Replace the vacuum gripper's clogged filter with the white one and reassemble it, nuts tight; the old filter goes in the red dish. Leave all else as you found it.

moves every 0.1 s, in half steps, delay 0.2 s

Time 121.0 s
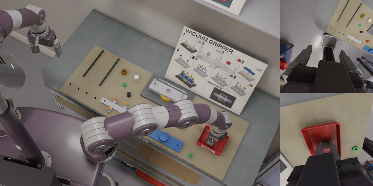C562 R598900400500600500451500413023e549795385 L415818464500600500597500475094e393721411

hold
R498498499500500500500
hold
hold
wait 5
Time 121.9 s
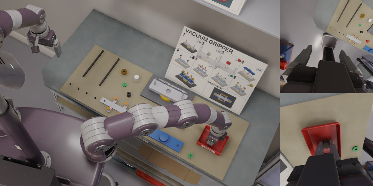C562 R598900400500600500451500413023e549795385 L415818464500600500597500475094e393721411

R498498499500500500513
hold
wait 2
R496490499
R496464499
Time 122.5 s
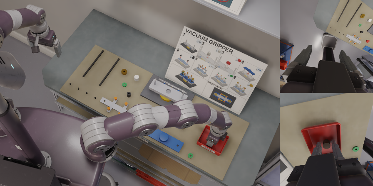C562 R598900400500600500451500413036e549795385 L415818464500600500597500475094e393721411

R496434499
R490410503
R483400512502500501510
R465410531
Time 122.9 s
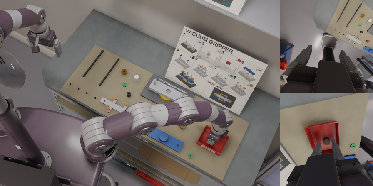C562 R598890400501600500451500413036e548782385 L416818464500600500597500475094e393721411

R446430549
R430460562
R423482571499500502500
R420492575
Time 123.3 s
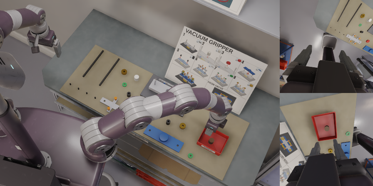C562 R587873410501600501451501413046e542766391 L415818464500600500597500475094e393721411

R419496573
R420498572
R420498572
R420498575
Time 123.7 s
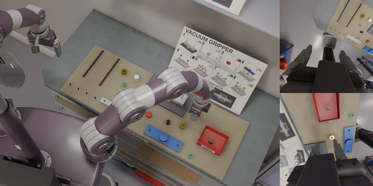C562 R572872425501600500451500413046e533761402 L415818464500600500597500475094e393721411

R417498575
R419498573
R419498573
R420498575
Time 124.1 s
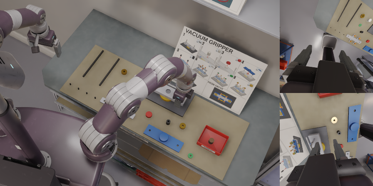C562 R552872443501600499451500413046e523760412 L415818464500600500597500475094e393721411

R420498575
R420498575
R419498573
R420498575
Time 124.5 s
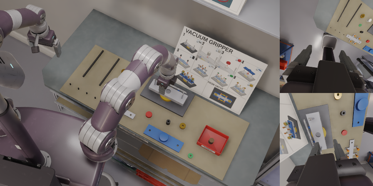C562 R535872460500600499451500413046e512761422 L415818464500600500597500475094e393721411

R420502572
R423514571
R428530568
R443558552
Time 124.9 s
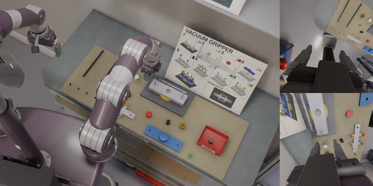C562 R518873476500600499451499413046e501767431 L415818464500600500597500475094e393721411

R461578533
R479576517
R492560504
R497530500
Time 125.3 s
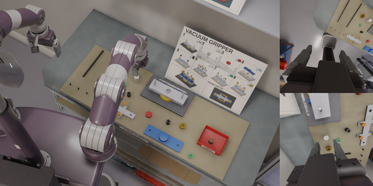C562 R509888485500600499451499413046e496783437 L415818464500600500597500475094e393721411

R498508499
hold
hold
hold
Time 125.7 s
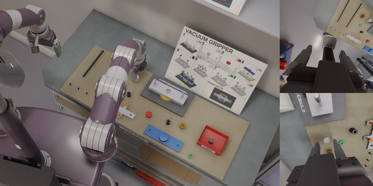C562 R509892485500600500451500413046e496787437 L415818464500600500597500475094e393721411

R498524496
R498548493
R499540494
R500518497
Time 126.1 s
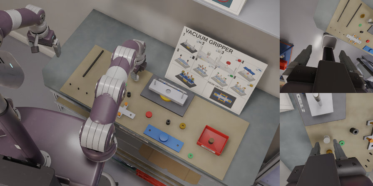C562 R509896485500600500451500413046e496792437 L415818464500600500597500475094e393721411

hold
hold
hold
R498498499501500498473
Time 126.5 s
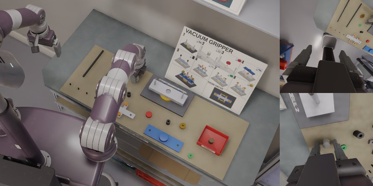C562 R509900484500600500451500413046e496794437 L415818464500600500597500475094e393721411

hold
hold
hold
R500498497
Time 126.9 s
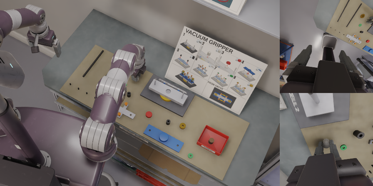C562 R509900484500600500451501413023e496794437 L415818464500600500597500475094e393721411

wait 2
R500468497
R500436497
R501414498
R504404495
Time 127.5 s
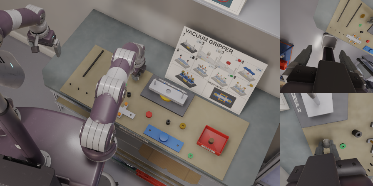C562 R509894484501600501451501413023e496787437 L415818464500600500597500475094e393721411

R518402487
R536412477
R557436464
R574460452
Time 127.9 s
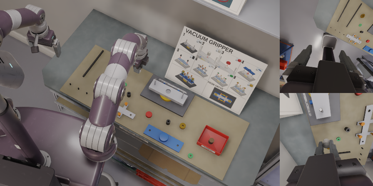C562 R513874482501600501451502413023e498769433 L415818464500600500597500475094e393721411

R584480449
R588492447
R586502446
R582510448
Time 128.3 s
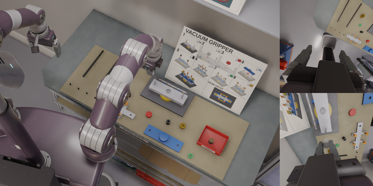C562 R531869472500600501451501413023e508764426 L415818464500600500597500475094e393721411

R570530454498500499500
R554552464
R531570481
R508574493
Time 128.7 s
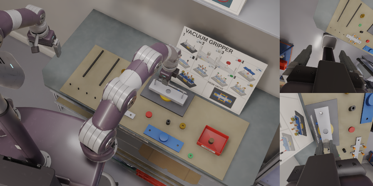C562 R548878461500600500451500413023e518770422 L415818464500600500597500475094e393721411

R498552499
R496526499
R497508498
R497500498
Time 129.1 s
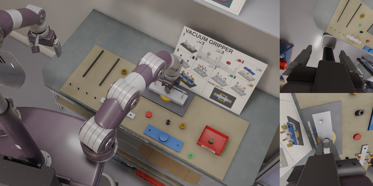C562 R548888461500600500451500413023e520779423 L415818464500600500597500475094e393721411

hold
hold
hold
R497498500
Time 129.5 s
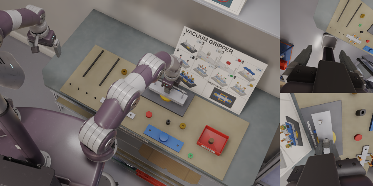C562 R548888461500600500451500413023e520780423 L415818464500600500597500475094e393721411

R496500499
R496502499
R497506498
R498506499
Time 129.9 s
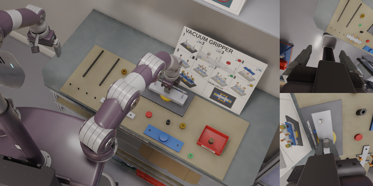C562 R548888462500600500451500413023e520780423 L415818464500600500597500475094e393721411

R498506499
R498506499
R498506499
R498506499
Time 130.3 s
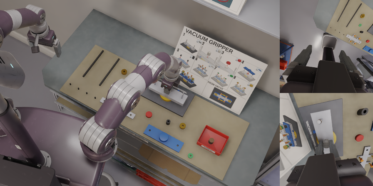C562 R548891462500600500451500413023e520782424 L415818464500600500597500475094e393721411

R497506498
R497504498
R498498499
hold
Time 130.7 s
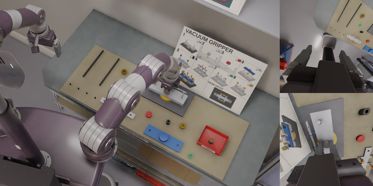C562 R548891462501600500451500413023e520783424 L415818464500600500597500475094e393721411

R498498499
hold
hold
hold
R497498498500500500513
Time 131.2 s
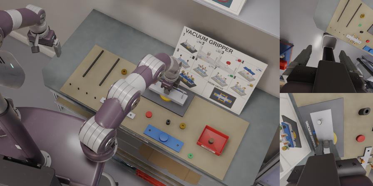C562 R548891462500600500451500413023e520783424 L415818464500600500597500475094e393721411

hold
hold
hold
R498490499
R498470499
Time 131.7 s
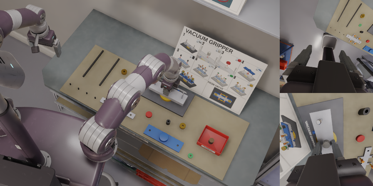C562 R548892462500600500451500413036e520783424 L415818464500600500597500475094e393721411

R497448495
R488428486
R474424472500500500507
R457438451
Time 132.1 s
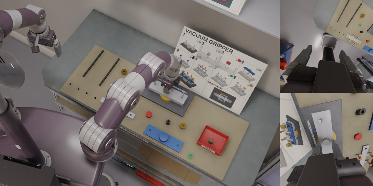C562 R547881460501600500451501413036e519773422 L415818464500600500597500475094e393721411

R443460434499500502500
R436482426
R434504425
R439530429
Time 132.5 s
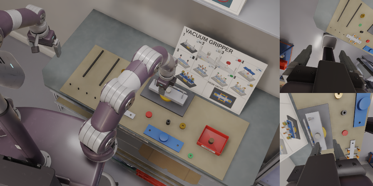C562 R536872447501600501451501413043e514757416 L415818464500600500597500475094e393721411

R450554440
R467574461
R481582479
R490570490
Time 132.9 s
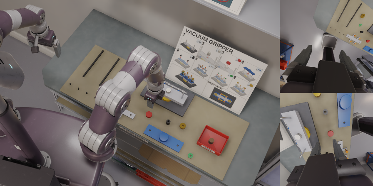C562 R526881436501600500451501413043e513761416 L415818464500600500597500475094e393721411

R497546495
R498518496
R497502498
R498498499
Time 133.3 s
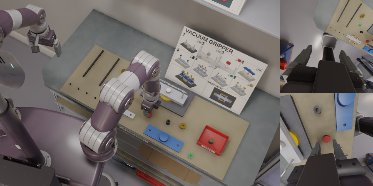C562 R525895434500600500451500413043e514771419 L415818464500600500597500475094e393721411

hold
R500498500
hold
hold
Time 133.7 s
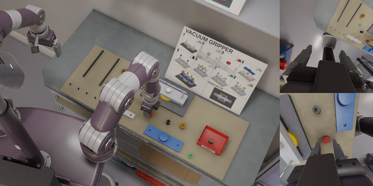C562 R525895434500600500451500413043e514771419 L415818464500600500597500475094e393721411

hold
R498526499
R500550500
R500540497
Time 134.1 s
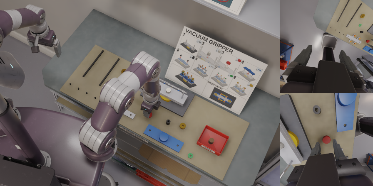C562 R525899434500600500451500413043e515773419 L415818464500600500597500475094e393721411

R500518497502498501500
hold
R497500498500500500500
hold
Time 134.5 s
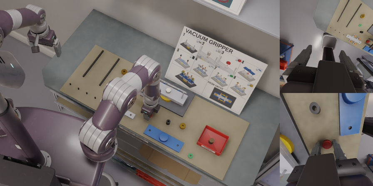C562 R525904434500600500452500412043e516779420 L415818464500600500597500475094e393721411

R498498499500500500484
hold
hold
hold
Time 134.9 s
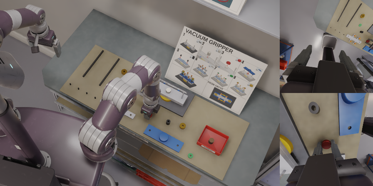C562 R525904434500600500452500413031e516779420 L415818464500600500597500475094e393721411

hold
hold
R498468499
R500436500
R498416499
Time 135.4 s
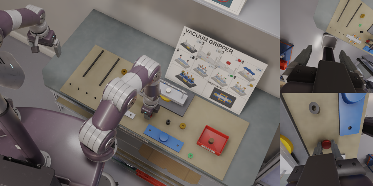C562 R525901434500600500452500413031e516776420 L415818464500600500597500475094e393721411

R502406501
R512404514
R525412530
R541436548
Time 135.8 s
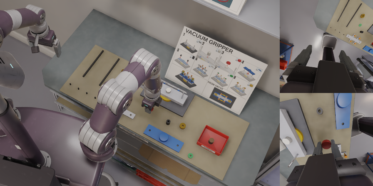C562 R526881436500600501452501413031e513759415 L415818464500600500597500475094e393721411

R556460565498500499500
R562482573
R562498573
R559516567
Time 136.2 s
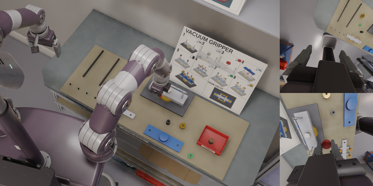C562 R539872451500600499452499413031e515758417 L415818464500600500597500475094e393721411

R552532557
R528554532
R508568509
R498552499
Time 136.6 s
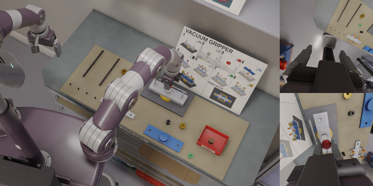C562 R548881461499600499452499412031e520773422 L415818464500600500597500475094e393721411

R497526498
R497510498
hold
hold
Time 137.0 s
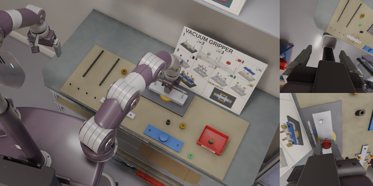C562 R548887461500600500452500412031e520779423 L415818464500600500597500475094e393721411

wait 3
R498500499
R498504499
R497506498
R498506499
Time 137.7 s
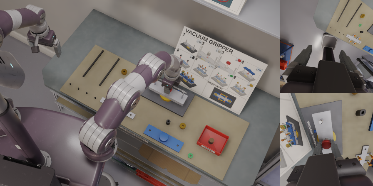C562 R548888461500600500452500412031e520780423 L415818464500600500597500475094e393721411

R498506499
R498506499
hold
hold
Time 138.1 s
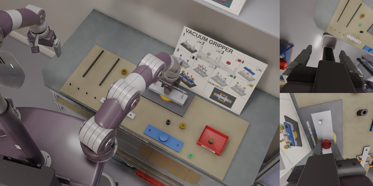C562 R548890461500600500452500412031e521782423 L415818464500600500597500475094e393721411

R497500498500500500512
hold
hold
hold
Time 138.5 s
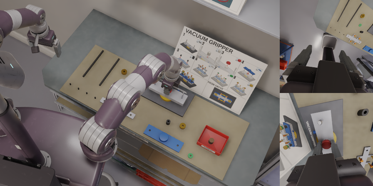C562 R548890461500600500452500412043e521782423 L415818464500600500597500475094e393721411

R498492499
R498466499
R499440494
R496426473
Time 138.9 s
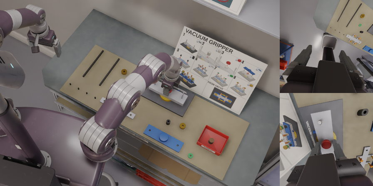C562 R548886461500600500452500412043e520779423 L415818464500600500597500475094e393721411

R491424450500502500522
R490444423
R487470400
R486488389
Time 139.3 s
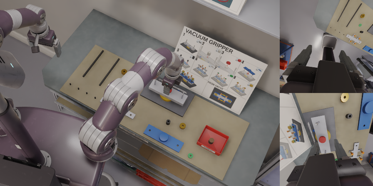C562 R547873448501600501451501413065e519762416 L415818464500600500597500475094e393721411

R487496388
R487498388
R484502388
R485516391
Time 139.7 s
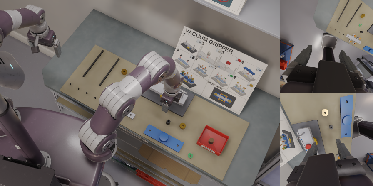C562 R545872427501600501451501413065e521753404 L415818464500600500597500475094e393721411

R486536399499500502500
R489566424
R493588454
R496584476
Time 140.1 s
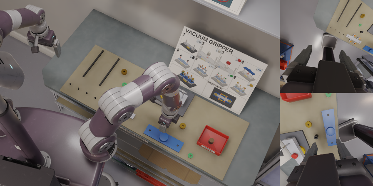C562 R542883405500600501451500413065e527756396 L415818464500600500597500475094e393721411

R495566491
R495536496
hold
hold
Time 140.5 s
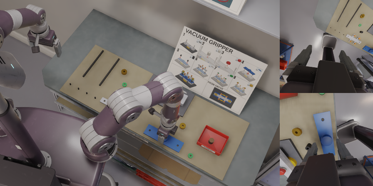C562 R543895404500600500451500413065e532769397 L416818464500600500597500475094e393721411

hold
hold
hold
hold
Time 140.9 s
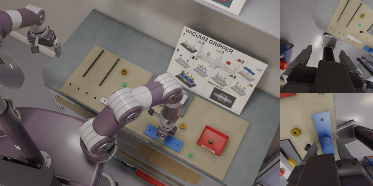C562 R542895403500600500451500413065e532769397 L415818464500600500597500475094e393721411

R498526499500502500500
R496552499e497554500 Le500498500
R498542499e491544495 Le500496500
R498518499e494518498
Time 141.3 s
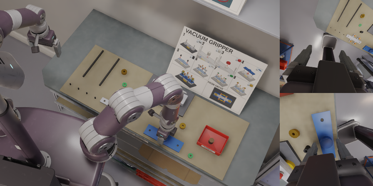C562 R542902404499600500450500413065e532776397 L415818464500600500597500475094e393721411

Re500504500
hold
hold
R498498499501500498483
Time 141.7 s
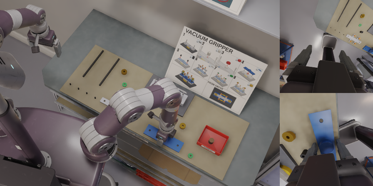C562 R542904404500600500450500413065e532778397 L415818464500600500597500475094e393720411

hold
hold
hold
hold
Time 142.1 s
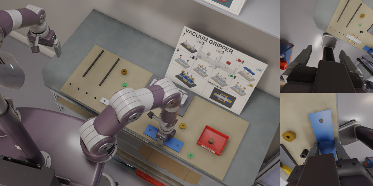C562 R542904404500600500450500413054e532778397 L415818464500600500597500475094e393721411

hold
R498466499
R498432499
R497410500
R498398503
R501400521499500502500
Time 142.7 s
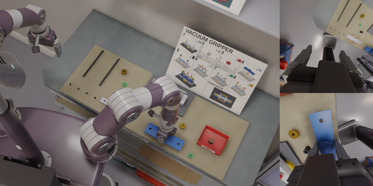C562 R542894404501600501450501413054e529766395 L416818464500600500597500475094e393720411

R504410544
R507436572
R508462593
R510484603
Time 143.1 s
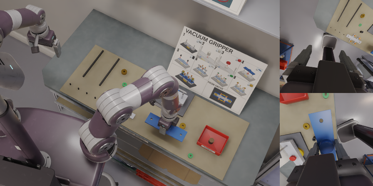C562 R543873413500600500450500413054e521752397 L415818464500600500597500475094e393721411

R511494606
R509496604
R509496604501498498500
R509498604
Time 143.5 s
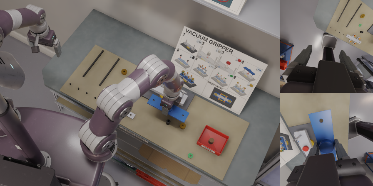C562 R546871434500600499450499413054e519756408 L416818464500600500597500475094e393720411

R507502600
R506510579
R505514555
R502508530
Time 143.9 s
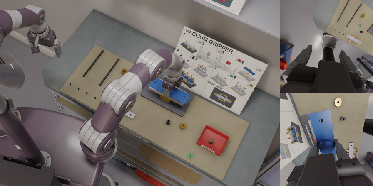C562 R548873457500600499451499413054e518766418 L415818464500600500597500475094e393720411

R498502509
R497504498
R498508499
R498506499
